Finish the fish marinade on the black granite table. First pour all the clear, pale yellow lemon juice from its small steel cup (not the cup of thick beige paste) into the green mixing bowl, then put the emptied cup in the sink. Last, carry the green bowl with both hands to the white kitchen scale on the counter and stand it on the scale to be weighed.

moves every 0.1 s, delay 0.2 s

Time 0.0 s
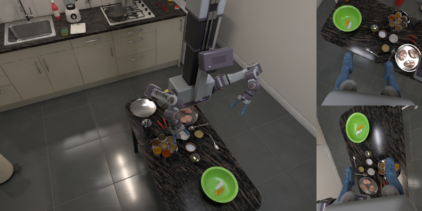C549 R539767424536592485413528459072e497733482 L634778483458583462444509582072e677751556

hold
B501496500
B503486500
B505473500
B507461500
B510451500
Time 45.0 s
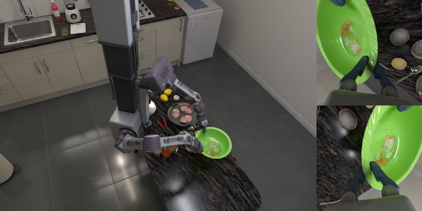C549 R574815437543587525575451544003e497744404 L583815470525586456456550574002e520737516

B455549549
B453551550
B452552552
B451553553
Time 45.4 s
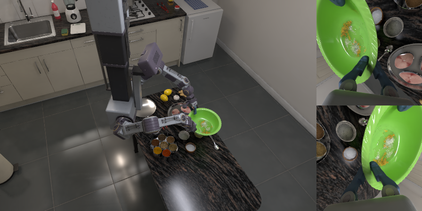C549 R565815483538587531567451556003e493744443 L568815518532586461445550567002e496737557

B451553553
B451553553
B451552553
L500500500 B452551552
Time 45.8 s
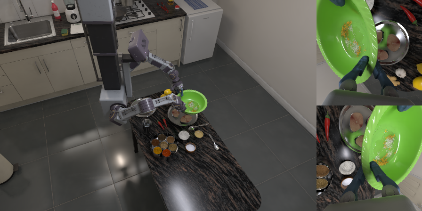C549 R548815528533587537557451566003e484744476 L546815563538586467435550557002e468737590

B453550550
B455549548
B458547546
B460544543
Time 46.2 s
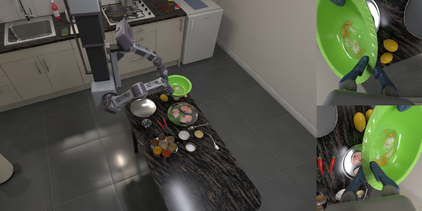C549 R528815563527587541547451573003e473744499 L521815597542586472428550547002e444737610

B463540540
B466537537
B470534534
B473530530
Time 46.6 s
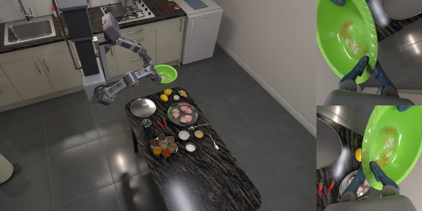C549 R501815598521587545536451579003e455744529 L489815630545587479421550536002e408737634

B477525525
B482521520
B486517516
B490512511
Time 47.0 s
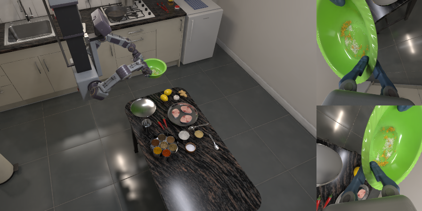C549 R485815614517587546530450582003e446744540 L470815646547587482419550530002e393737641

B494506506
B499503503
B501505504
R501498501501500500500 B502511508
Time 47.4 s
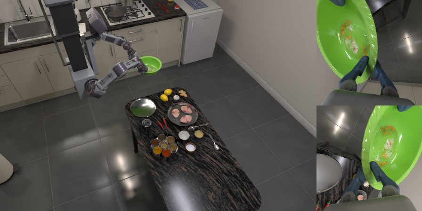C549 R476815622516587547527450583003e441744546 L461815653548587484418550527002e384737646

R499499501 B503518513
B504524518
B504530523
B505536527
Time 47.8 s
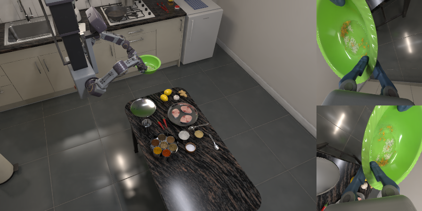C549 R474815630514587548524450583003e440744556 L458815661548587485417550524002e380737653

B506542531
B507547535
B507552538
B508556541
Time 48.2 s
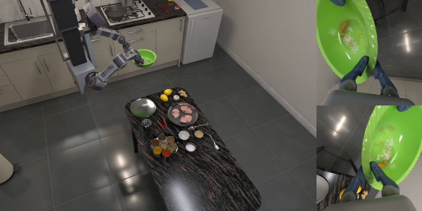C549 R466815652511587549518450585003e437744573 L447815681549587489415550518002e371737666

B508560544
B508563547
B508566549
B509569551
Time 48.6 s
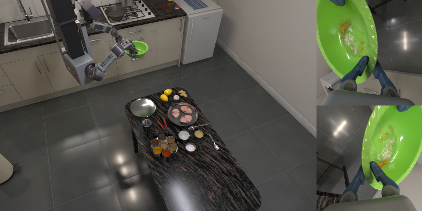C549 R447815688505587550508450586003e429744606 L425815715550587495414550508002e351737690

B509571552
B509571553
B509572554
B509572553
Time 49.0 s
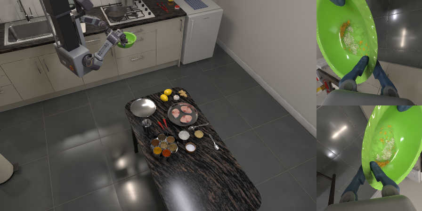C549 R415815734496587550492450586003e409744654 L388815756550587504414550493002e316737722

B509571553
B509570552
R501499499 B509568550
B508565548
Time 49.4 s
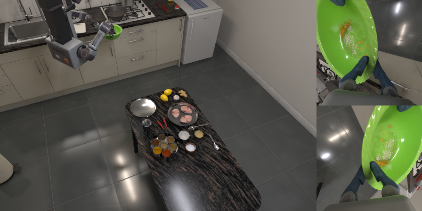C549 R377815770488587548479450584003e384744691 L348815788549587512416550479002e282737743

B508562547
B508559544
B508555541
B507551538
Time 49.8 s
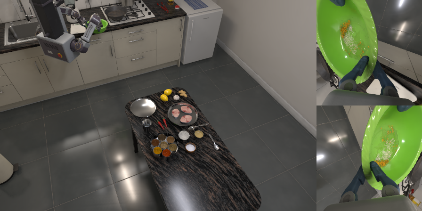C549 R344815795482587546468450581003e365744713 L312815809547587518420550468002e257737753

B506546534
B506540530
B505534526
B505529521
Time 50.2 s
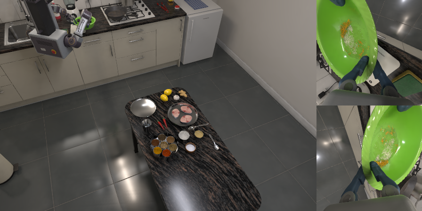C549 R308815814476587543458450576003e337744738 L274815824544587524424550458002e225737763

B500520516
B496511512
B495505508
hold
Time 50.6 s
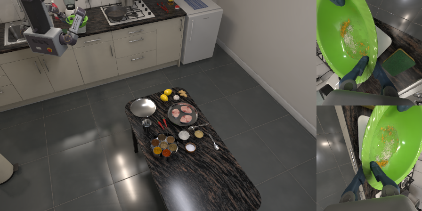C549 R291815822473587542454450573003e327744745 L257815830542587527427550454002e214737765

hold
hold
hold
hold
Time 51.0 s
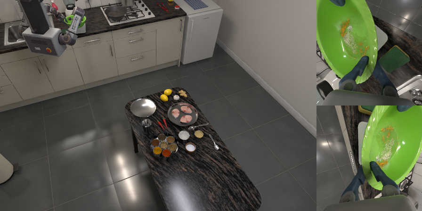C549 R289815821473587542453450573003e325744745 L255815828542587527427550453002e212737763

hold
hold
R500499500500500500500 L500500500500500500500
hold
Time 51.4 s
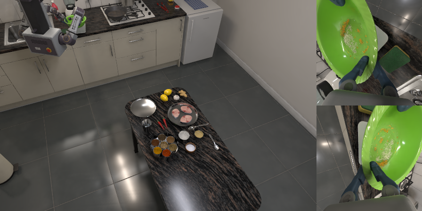C549 R289815821473587542453450573003e325744745 L255815828542587527427550453002e212737763

hold
hold
hold
hold
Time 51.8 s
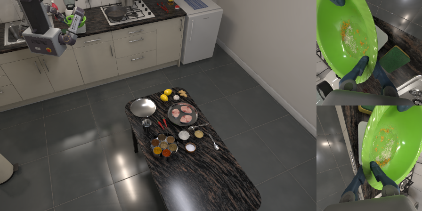C549 R289815821473587541453451573003e325744745 L255815828542587527428550453002e212737764

hold
hold
hold
hold
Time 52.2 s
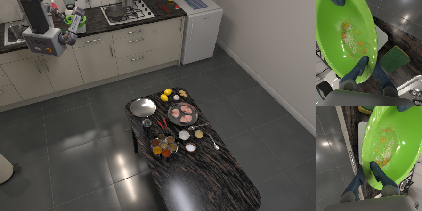C549 R289815821473587541453451573003e325744745 L255815828542587527428550452002e212737764

hold
hold
hold
hold
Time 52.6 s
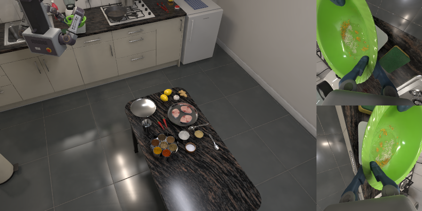C549 R289815821473587541453451573003e325744745 L255815828542587527428550452002e212737764

hold
hold
hold
R500500501 L500501501
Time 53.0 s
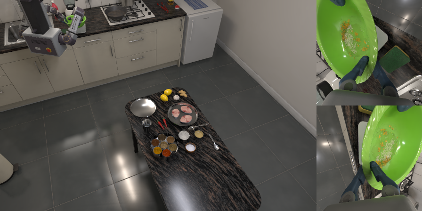C549 R289815821473587541453451573003e325744745 L255815828542587527428550452002e212737764

R499505502 L499506502
R498512504 L498513504
R497520506 L497521506
R497525507 L497525507
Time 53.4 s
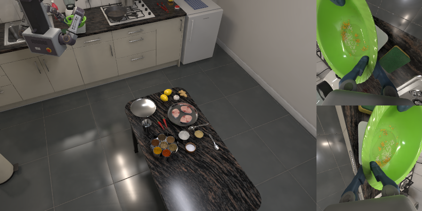C549 R288816821473587541453451573003e325745746 L254816828542587527428550452002e212738765

R498524505 L498525505
R499520503 L499521503
R500515501 L500515501
R500510501 L500511501
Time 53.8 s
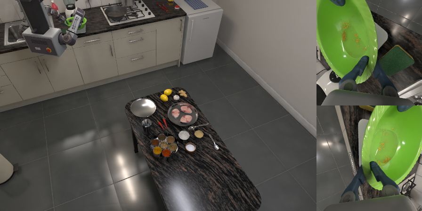C549 R287824823473587541453451573003e324749750 L254824830542587527428550452002e212742769

hold
R500502500
L500502499
hold
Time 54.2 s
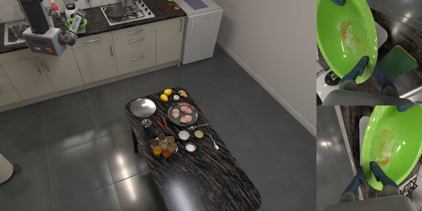C549 R288827823473587542452450573003e324750751 L254827831542586528428551453002e213743769

hold
R500501500500500501526 L500501499499500501526
hold
hold
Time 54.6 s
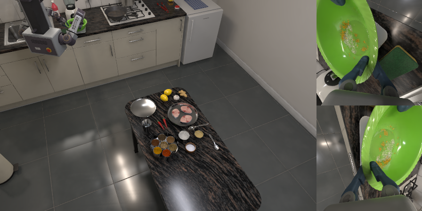C549 R287828823473587542452450573003e324750751 L254827831542586528428551453002e213743769

hold
hold
hold
R501500499500500500505 L500499500500500500505
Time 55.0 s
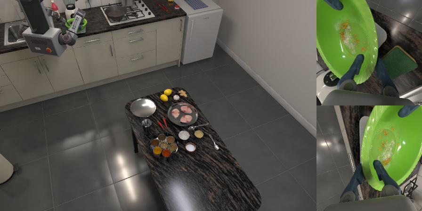C549 R287828823473587542453450573024e324750751 L254827830542587527428550452029e213744769

R502496498 L498496499
R503491495500500500507 L496491497500500500511
R505483491 L492483494
R506476487500500500513 L489475490500501500513
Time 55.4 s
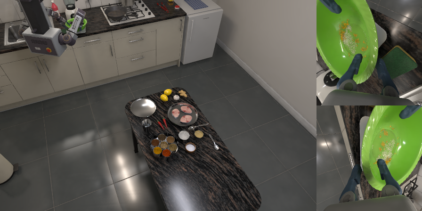C549 R288828823473587542453450573037e324750751 L253827830542587527427550452034e213743769

R504470480 L488470483
R501467473499500500518 L488466475500500500518
R495464464 L490464466
R491463458499500500513 L492463458499500500512
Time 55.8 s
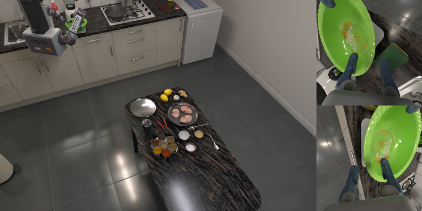C549 R289819818473586542453450572056e328743743 L250819827542587527427550453057e210736762

R487463455 L494464454
R487466456 L495466455
R489473465 L496473463e487483461
R492481475 L498484474e456490486
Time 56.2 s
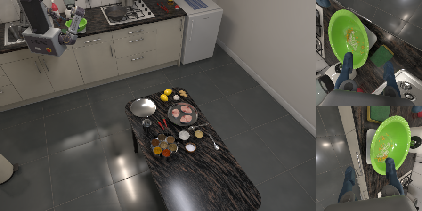C549 R287809806473586542453450573072e330737734 L247808815542586528428550453072e207728751

R495488484 L499488483e435498506
L498492490e444502512
L498493495e469503507
hold
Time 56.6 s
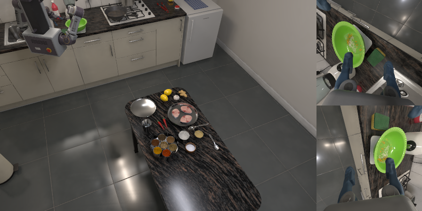C549 R284801796473587542453450573072e331732725 L246801805542587527428550453072e191724745

hold
L500500500
hold
hold
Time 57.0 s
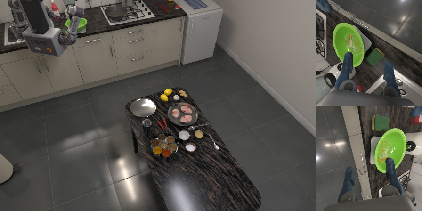C549 R284800796473587542453450573072e331732725 L246800804542587527427550453072e188724745

hold
hold
hold
hold
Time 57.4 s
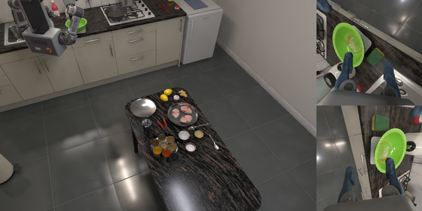C549 R284800796473587542453450573072e331732725 L246800804542587527427550453072e188724745

hold
hold
hold
hold
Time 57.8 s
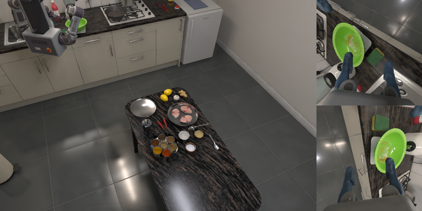C549 R284800796473587542453450573072e331732725 L246800804542587527427550453072e188724745

hold
hold
hold
hold
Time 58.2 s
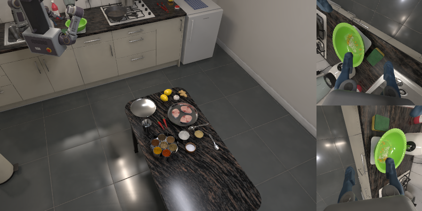C549 R284800796473587542453450573072e331732725 L246800804542587527427550453072e188724745

done
